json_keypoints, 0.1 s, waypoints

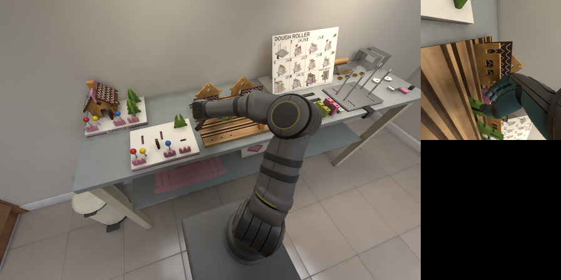R 545 -86 927, -1 -66 -75, 100 -1 0, 18, tips 13 24 105, 17 55 105, 3 55 105. Base. Head -18 52. Camera 11 135 1472, 59 -19 -79, -31 -95 0
{"arm": {"points": [545.8, -6.9, 1017.9, 525.8, -85.6, 927.5, 564.0, -85.8, 927.3], "thumb": [13.1, 24.1, 104.6], "index": [17.4, 54.9, 104.9], "middle": [3.3, 54.9, 105.1]}, "base": [0.0, 0.0, 0.000], "head": [-0.314, 0.907]}

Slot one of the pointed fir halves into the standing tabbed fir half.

{"arm": {"points": [545.7, -25.1, 998.5, 530.9, -102.8, 907.2, 559.3, -103.0, 907.2], "thumb": [13.1, 29.1, 104.6], "index": [17.4, 50.9, 104.9], "middle": [3.3, 49.9, 105.1]}, "base": [0.5, 0.6, -0.001], "head": [-0.311, 0.902]}
